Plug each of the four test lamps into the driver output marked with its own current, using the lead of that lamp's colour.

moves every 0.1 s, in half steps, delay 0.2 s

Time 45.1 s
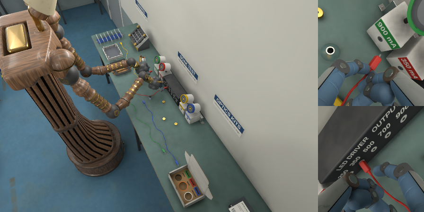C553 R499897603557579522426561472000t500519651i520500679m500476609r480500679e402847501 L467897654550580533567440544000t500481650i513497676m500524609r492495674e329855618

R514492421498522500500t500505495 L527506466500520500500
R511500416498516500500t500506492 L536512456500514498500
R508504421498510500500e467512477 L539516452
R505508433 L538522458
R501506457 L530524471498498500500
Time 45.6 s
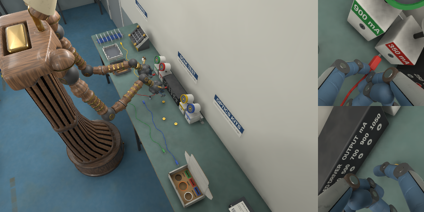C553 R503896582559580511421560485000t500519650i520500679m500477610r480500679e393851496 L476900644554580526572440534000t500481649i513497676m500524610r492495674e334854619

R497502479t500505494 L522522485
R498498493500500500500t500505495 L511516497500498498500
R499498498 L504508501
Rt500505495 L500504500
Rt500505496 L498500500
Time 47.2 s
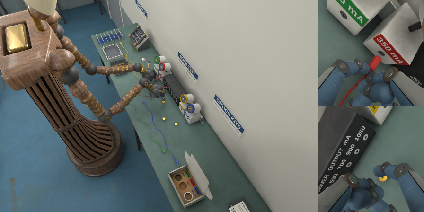C553 R503897576559580511421560485000t500519650i520500679m500476609r480500679e388853495 L485905641554580527571439535000t500481650i513497676m500524609r492495674e342851620

Rt500505496 L509498506500502500500
Rt500505495 L509498506
Rt500506492
L505496503t500495493
Rt500505492
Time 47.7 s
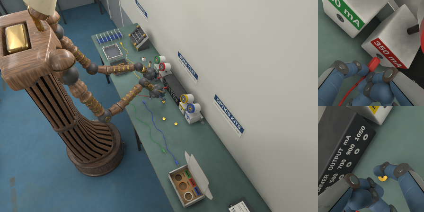C553 R503897576559580511421560485000t500519651i520500679m500477610r480500679e388853495 L486905642554580526572440535000t500481649i513493676m500524610r492493674e344850621

Lt500495494
Rt500505494
Rt500505495 L505498505
L507498506t500495495
Rt500505496 L509498506
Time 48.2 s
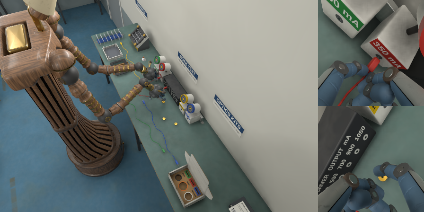C553 R503897576559580511421560485000t500519649i520500679m500476609r480500679e388853495 L487905642554580526572440535000t500481649i513492675m500524609r492493674e344850621

Rt500505496
Rt500505496 L507496506
hold
Rt500506492
hold
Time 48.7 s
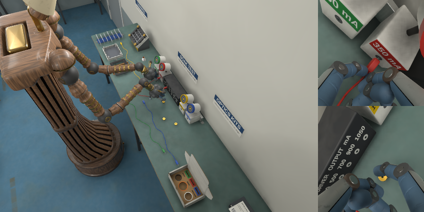C553 R503897576559580511421560485000t500519650i520500679m500477610r480500679e388853495 L487906642554580526572440535000t500481649i513491675m500524610r492491674e345850622

hold
L511496507
L518494511
Rt500505495 L524494512
L525494515t500495495
Rt500505495 L525492515t500495496
Rt500505496 L527492517
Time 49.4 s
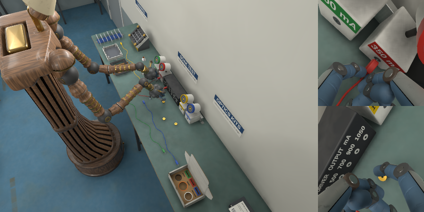C553 R503896576559580511421560485000t500519650i520500679m500476609r480500679e389853495 L489906643553580526573441535000t500481649i514486675m500524609r493487673e347848622

Rt500505496 L527494517t500495496
L525496517
Rt500506492 L525496515t500494493
hold
hold
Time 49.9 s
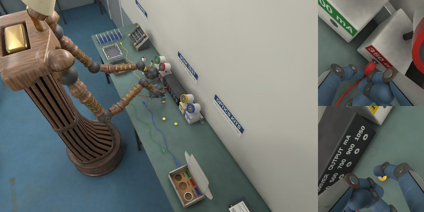C553 R503896576559580511421560485000t500519652i520500679m500477610r480500679e389853495 L490905643553581526573441535000t500482651i514481674m500523610r493482672e349847623

hold
L527496517
Rt500505495 L530496518
L532494519
Rt500505495 L534496519
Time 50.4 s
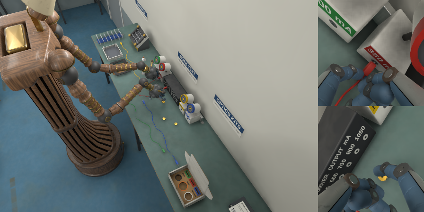C553 R503896576559580511421560485000t500519650i520500679m500476609r480500679e389853495 L491905644552581526573442535000t500481650i514479674m500524609r493480672e350847623

Rt500505496 L534496521
Rt500505496 L534498521
L534498521
Rt500506492 L534498521
Rt500505492
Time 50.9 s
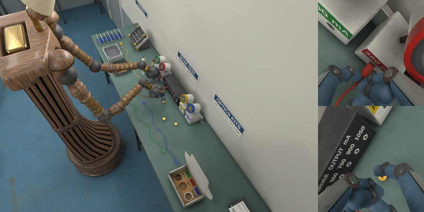C553 R503896576559580511421560486000t500518652i520500679m500477610r480500679e389852495 L492904644552582526574442536000t500481650i515475673m500524610r493476671e352846624

Rt500505492
hold
hold
Rt500505495 L519502513
L506504508
Rt500505496 L493506502
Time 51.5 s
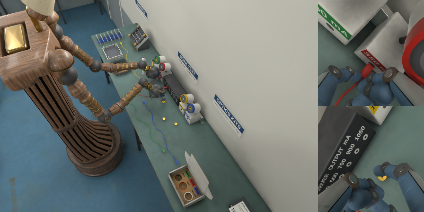C553 R503896576559580511421560486000t500519649i520500679m500476609r480500679e389853495 L492904644552582526574442536000t500481650i515476673m500524609r493477671e352846624

Rt500505496 L484506496
Rt500505496 L483504496
L486500497t500495496r512507493
Rt500506492 L492498498t500495493i487504493r513502492
Li487501493r514500491
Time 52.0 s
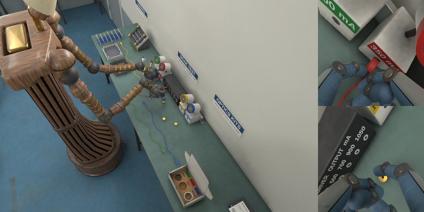C553 R504897576559580511421560485000t500519651i520500679m500477610r480500679e389853495 L488906642554580526572440535000t500481650i514492675m500524610r493493674e345850622

hold
Rt500505494
Li508500500r492500501
Rt500505495 Lt500495495
hold
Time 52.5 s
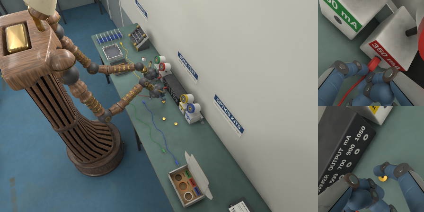C553 R503897576559580511421560485000t500519649i520500679m500476609r480500679e388853495 L488905642554580526572440535000t500481649i513493676m500524609r493493674e344850622

Rt500505495 Lt500495496i507502501r491502502
Rt500505496 Lt500495496i502504502r493504503
Rt500505496 Lt500495496i499505502r495505503
Li496504502r498504503
Rt500506492 Lt500494493i498503502r500503502
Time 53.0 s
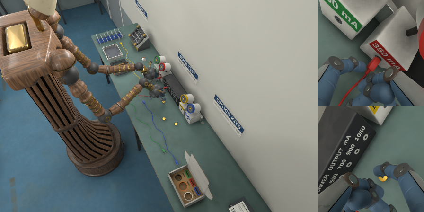C553 R503897576559580511421560485000t500518652i520500679m500476610r480500679e388853495 L487905642554580526572440535000t500482651i522497677m500524610r480497677e344850622

Lt500494492
Li500501500
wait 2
Rt500505495 L494500500t500495495
L492500500500502500500
Rt500505495 L491504502t500495496
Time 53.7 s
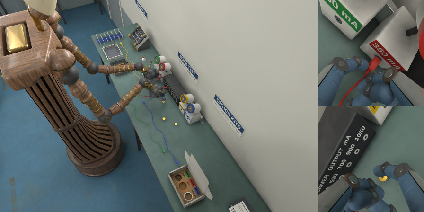C553 R503897576559580511421560485000t500519650i520500679m500476609r480500679e388853495 L487906642554580526572440535000t500481650i520500679m500524609r480500679e344850621

Rt500505496 L493506502t500495496
Rt500505496 L495504503t500495496
hold
Rt500506492 Lt500494492
Rt500505492
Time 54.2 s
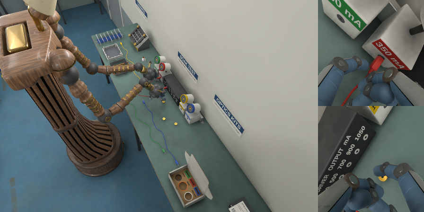C553 R503897576559580511421560485000t500519652i520500679m500477609r480500679e388853495 L486907643555580526572440534000t500482652i520500679m500523610r480500679e343850621

Rt500505492 Li492500499r508500499
Li484500491r517500491
Lt500495494i484500490
Rt500505495 Lt500495495i484500490r516501490
Li484500489r516501489
Rt500505496 Lt500495495r516502489
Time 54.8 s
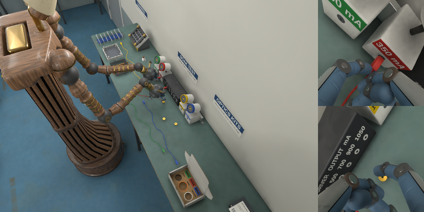C553 R503897576559580511421560485000t500519651i520500679m500476609r480500679e388853495 L486907643555580526572440534000t500481651i511500674m500524609r489500675e343850621

Rt500505496 Lt500495496
Rt500505496 Lt500495496
hold
Rt500506492 Lt500494492
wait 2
Rt500505494 L500500500
L504500501
Rt500505495 L509496504
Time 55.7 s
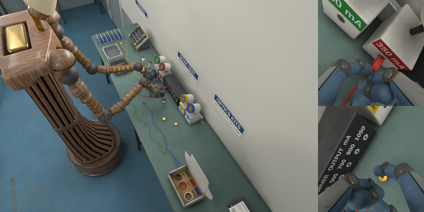C553 R503897576559580511421560485000t500519649i520500679m500476609r480500679e388853495 L486907643555580526572440534000t500481650i511500674m500524609r489500675e343850621

L515494508500500500500
Rt500505496 L518494509
Rt500505496 L520494511t500495496
Rt500505496 L520496511t500495497i484506490r516508490
Rt500505495 L521496514t500495496i484507490r516508490
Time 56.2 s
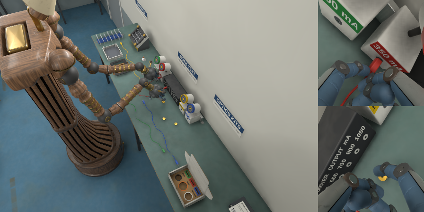C553 R503896576559580511421560485000t500519652i520500679m500476609r480500679e388853495 L488906643554580526573440534000t500481651i511493674m500524609r489493675e346849622

Rt500506492 L521496514t500494492
Rt500505492 L521498514t500495492
Rt500505492 Lt500495492
hold
hold
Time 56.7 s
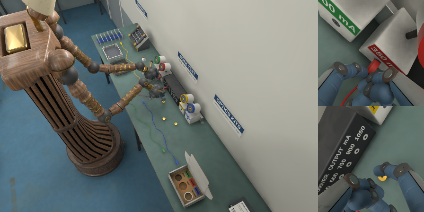C553 R503896576559580511421560485000t500519649i520500679m500476609r480500679e389853495 L489906643553581525573441534000t500481649i511489674m500524609r489489674e347848623

Rt500505495 L510502509
Rt500505495 L503502505
Rt500505496 L496504501
Rt500505496 L490504498
Rt500505496 L489502495
L489500495
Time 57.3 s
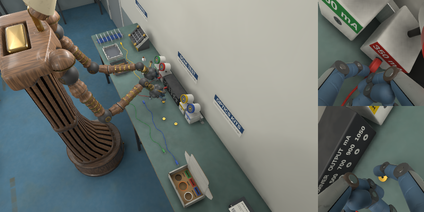C553 R504897576559580511421560485000t500519651i520500679m500476609r480500679e389853495 L487907643554580526573440534000t500481649i511498674m500524609r489498675e345850622

Rt500506492 Lr516502490
Lt500495493i484499489
Lr516499489
Rt500505494 Lt500495494
Li506500500r494500500
Rt500505495 Li508500500r492500500
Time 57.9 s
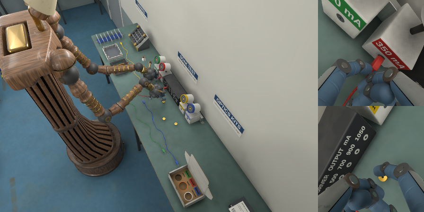C553 R503897576559580511421560485000t500519649i520500679m500476609r480500679e388853495 L486907642554580526572440534000t500481647i511500674m500524609r490500675e343850622

Lt500495495
Rt500505496 Lt500495496i509500501r492500500
Rt500505496 Lt500495496i506500503r495500502
Rt500505496 Lt500495496i501500503r498500503
Rt500505495 Lt500495497i497500502r502500502
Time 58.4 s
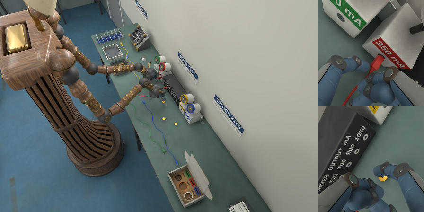C553 R503897576559580511421560485000t500519652i520500679m500476609r480500679e388853495 L486907642554580526572440534000t500481650i521500675m500525609r480500675e343850621

Rt500506492 Lt500495496i497500502r502500502
Rt500505492 Lt500494493i499500502r501500502
hold
Rt500505494 Lt500495492
hold
Lt500495494
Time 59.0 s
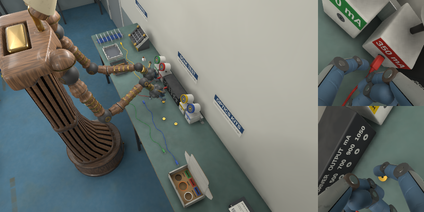C553 R503897576559580511421560485000t500519649i520500679m500476609r480500679e388853495 L486907642554580526572440534000t500481649i520500679m500524609r480500679e343850621

Rt500505495 Lt500495495
R496494499t500505496 L496494499t500495496
R492486498 L492486498
R487474495t500505496 L486474497t500495496
R483466494t500505495 L481464493t500495497
R481464493t500505492 L472456487t500495495
R478468490 L461450482t500494492
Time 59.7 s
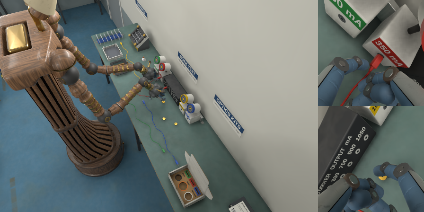C553 R502893575559580511421560485000t500519651i520500679m500477609r480500679e386853495 L484903641554580526572440534000t500481651i520500679m500524609r480500679e341851621

R478474490 L450448477t500495492
R478478490t500505494 L442448475t500495493
R478484490 L444452476t500495494
R481488493t500505495 L450460477
R487492495t500505495 L465472485t500495495
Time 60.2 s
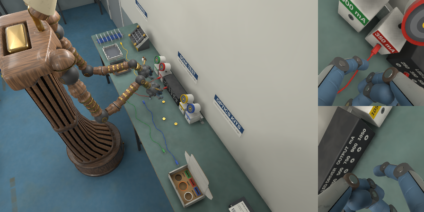C553 R496885572559580511421560486000t500519649i520500679m500476609r480500679e379855497 L471888635555580525572440534000t500481649i520500679m500524609r480500679e330855616

R493494496t500505496 L480484491
Rt500505496 L490492498t500495496
R496500501t500505496
Lt500495497
Rt500505492 L496498499t500495495
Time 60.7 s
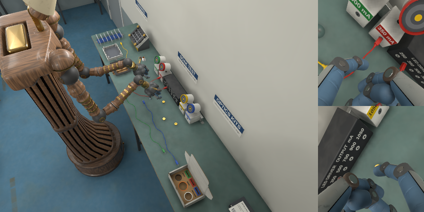C553 R494884572559580511421560485000t500519651i520500679m500476609r480500679e377856497 L466884633554580526572440534000t500481651i520500679m500524609r480500679e326856615

L496498499t500494492
R498498500t500505493 Lt500495492
Rt500505494 Lt500495492 B500498500
Rt500505495 B500492500
B499483500
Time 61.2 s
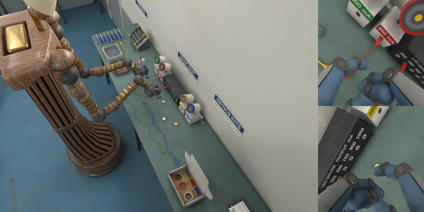C553 R494884572559580511421560485000t500519649i520500679m500476609r480500679e377856497 L465884632554580526572440534000t500481649i520500679m500524609r480500679e326856615

Rt500505495 Lt500495495 B498475501
Rt500505496 Lt500495496 B498467501
Rt500505496 B498460500
Rt500505496 Lt500495496 B497453500
Rt500505495 Lt500495497 B497448501
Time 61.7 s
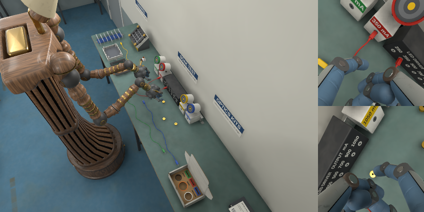C553 R499884558559580511421560485000t500519651i520500679m500476609r480500679e383856484 L471884619555580526572440534000t500481651i520500679m500524609r480500679e332856601

Rt500505492 Lt500495496 B497444502
Lt500494492 B497441501
Rt500505493 Lt500495492 B497438501
Rt500505494 Lt500495492 B497436501
Rt500505495 B496436501
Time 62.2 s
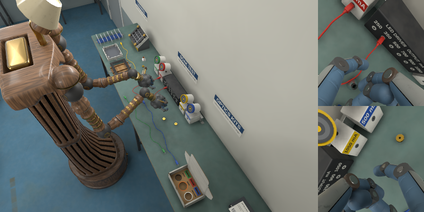C553 R511884530559580511421560485000t500519648i520500679m500476609r480500679e395856455 L482884590554580526572440534000t500481650i520500679m500524609r480500679e343856572

B496437501
Rt500505495 Lt500495495 B496440501
Rt500505496 Lt500495496 B497443501
Rt500505496 B497447501
Rt500505496 Lt500495496 B498452501
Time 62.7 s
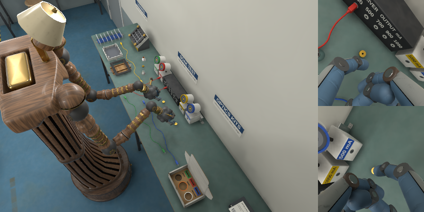C553 R524884498559580512421560485000t500519650i520500679m500476609r480500679e408856423 L495884559554580526572440535000t500481650i520500679m500524609r480500679e356856540

Rt500505495 Lt500495497 B498459500
Rt500505492 Lt500495495 B498466500
Lt500494492 B498474500
Rt500505493 Lt500495492 B499482501
Rt500505494 Lt500495493 B499490500
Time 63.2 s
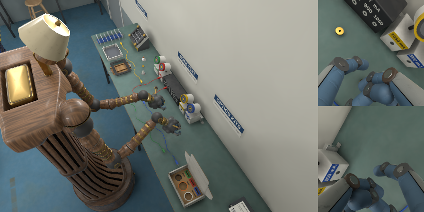C553 R532884479559580512421560485000t500519649i520500679m500476609r480500679e416856404 L503884539554580527572440535000t500481651i520500679m500523609r480500679e364856520

Rt500505495 Lt500495494
hold
Rt500505495 Lt500495495
Rt500505496
Rt500505496 Lt500495496
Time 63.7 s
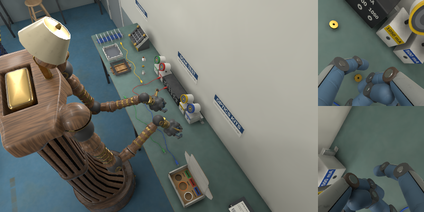C553 R533884477559580512422560484000t500519649i520500679m500476609r480500679e417856401 L503884537554580526572440535000t500481649i520500679m500524609r480500679e365856518

Rt500505496
Rt500505495 Lt500495497
Rt500505492 Lt500495495
Lt500494492
Rt500505493 Lt500495492
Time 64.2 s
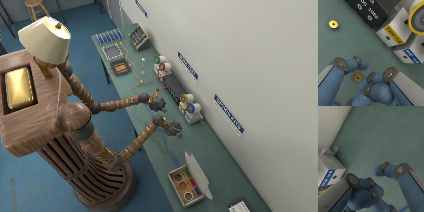C553 R533884476559580512421560485000t500519651i520500679m500477609r480500679e417856401 L504884537554580526572440535000t500482652i520500679m500523609r480500679e365856518

R497498497500502500500t500505494 L496498501500498500500t500495492
R495498495500504500500t500505495 L491498502500494502500
R492500490500510502500 L484500506497488503500
R488502481501518504500t500505495 L476502513495482503500t500495496
R486502474500524506500t500505496 L469502517495474505500
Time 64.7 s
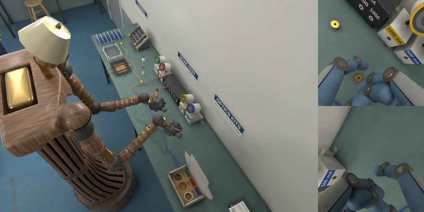C553 R533884476559580510421560487000t500519649i520500679m500476609r480500679e416856402 L502884537552581528571441538000t500481649i520500679m500524609r480500679e365856518

R483502469500528506500t500505496 L462502521494466507500t500495496
R484502465499530506500t500505496 L459504523496464507500t500495496
R482504466499532506500t500505495 L458506520497464505500t500495496
R482504466499532504500t500505492 L458504520497462505500
R484504465498532501500 L457504522499462504500t500494492
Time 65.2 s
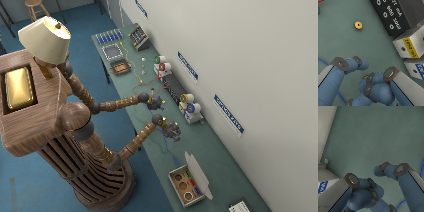C553 R528886467555584495417555510000t500519651i520500679m500477609r480500679e415856403 L492886544538584538558446561000t500482652i520500679m500524609r480500679e365856517

R484504467498532501500t500505493 L459504523501462502500t500495492
R482504466498532501500t500505494 L459504523503462503500t500495492
R482504465496532499500t500505495 L459504523503462503500
R482506466497532497500 L457506522504464501500
R482506466497532497500t500505495 L457506522506464500500
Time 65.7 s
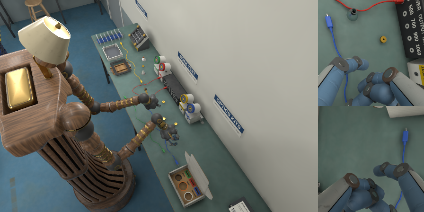C553 R524887456550584478423555534000t500519649i520500679m500476609r480500679e415856404 L480887550520585549533447578000t500481649i520500679m500524609r480500679e365856517

R482504466497532497500t500505496 L457504522508462500500t500495496
R484506467497530495500t500505496 L460506521508462500500
R485510469497530495500t500505496 L464510520506464500500t500495497
R486514474497532497500t500505495 L468514519504464499500
R489518477496532499500t500505492 L473520516502464499500t500495495
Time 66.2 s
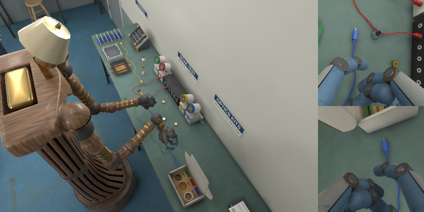C553 R520889447544581462439558553000t500519651i520500679m500476609r480500679e413857405 L468889557502581558504442581000t500481651i520500679m500524609r480500679e365856517

R490524481498532500500 L478526515502464500500t500494492
R494528484500532500500t500505493 L480528513500464500500
R493528486500530500500t500505494 L482526512500466500500
R493524486500526500500t500505495 L485524509501468502500
R494518490500520500500 L488520507502474500500
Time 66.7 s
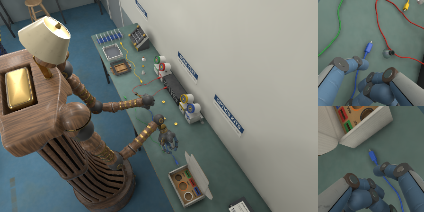C553 R518896442533580450456560567000t500519648i520500679m500476609r480500679e421855405 L462896561485581557479441578000t500481649i520500679m500524609r480500679e370854519

R495512495500514500500t500505495 L491512504500484500500t500495495
R497506495500508502500t500505496 L493506502500492500500
Rt500505496 Lt500495496
R498498500500500500500t500505496
Rt500505495 Lt500496496
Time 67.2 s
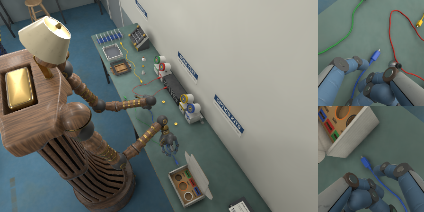C553 R517900439525580445466560572000t500519651i520500679m500476609r480500679e425854405 L460900562475580555466440572000t500481651i520500679m500524609r480500679e374853520

Rt500505492 Lt500495495
R501502496 L497502503t500494492
R506510491t500505493 L497510512
R512520485t500505494 L495520521
R522532477t500505495 L494532532
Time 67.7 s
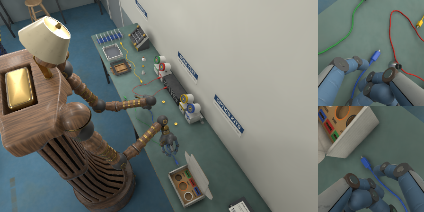C553 R517900439525580445466560572000t500519648i520500679m500476609r480500679e425854405 L460901563475580555466440572000t500481650i520500679m500524609r480500679e374853520

R525538475e515496489 L493540535t500495494
R520538478t500505495e515496489 L493540529498500500500t500495495
R512534485500500498500t500505496 L495534519
R503524495t500505496 L496524509t500495496
R498516500t500505496 L498516501
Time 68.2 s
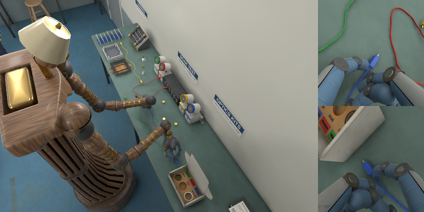C553 R523911433525580445466560572000t500519650i520500679m500476609r480500679e427853403 L459911571474580554466440573000t500481650i520500679m500524609r480500679e373854521

R498510500t500505495 L498510500t500495496
R498504500t500505492 L498506500t500495495
Ri500501501 L498504500500500500500t500495492i500499500r499499500
Rt500505493r500501501 Li500497500r498497500
Rt500505494i500502501r499502501 Li500496500r498496500
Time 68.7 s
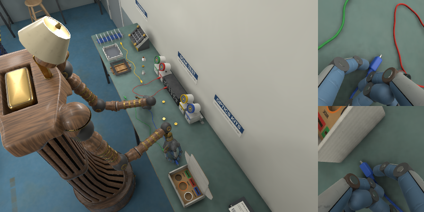C553 R523914433526580445467560572000t500519649i520499678m500476609r480499679e427853403 L459914571475580554466440573000t500481652i520501679m500523609r481501679e373853521

Ri500503501 Lt500495494i500495500r498494500
Rt500505495i500504501r499503501 Li487497495r514497494
Rt500505496i501505501r499504501 Lt500495495i484498490r516498491
Li487499492r514499492
Lt500495496i492499495r508500495
Lt500495496i491499495
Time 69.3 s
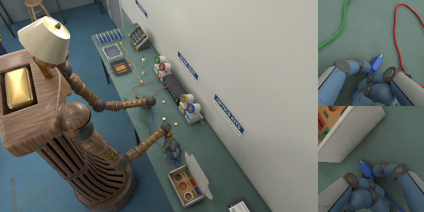C553 R523913433526580445467561572000t500519650i519500679m500476609r481500679e427853403 L459914571474580554466440573000t500481649i511499674m500524609r489499674e373854521

Lt500495497
Lt500495495
Lt500494492
Lt500495492
hold
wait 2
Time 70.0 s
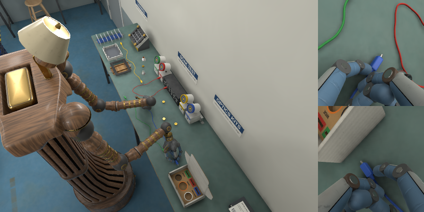C553 R523913433526580445467561572000t500519650i519500679m500476609r481500679e427853403 L459914571474580554466440573000t500481649i511499674m500524609r489499674e373854521

Ri486500493r514500493
Rt500505495i483500490r517500490
Rt500505496i486500492r514499492
Ri491500495r508500495
Rt500505495
Rt500505492
hold
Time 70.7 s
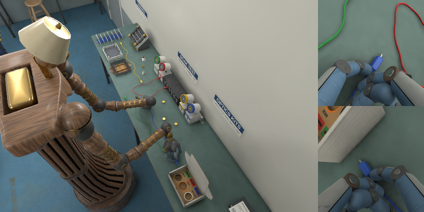C553 R523914433526580445466560572000t500519652i511500675m500477609r489500675e427854403 L459914571474580554466440573000t500481649i511499674m500525609r489499674e373854521

hold
Rt500505494
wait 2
R498492501 L498494500
R498484501 L499486498
R495470505500498500500 L501470496500502500500
R494454509500494500500 L501452496498506500500
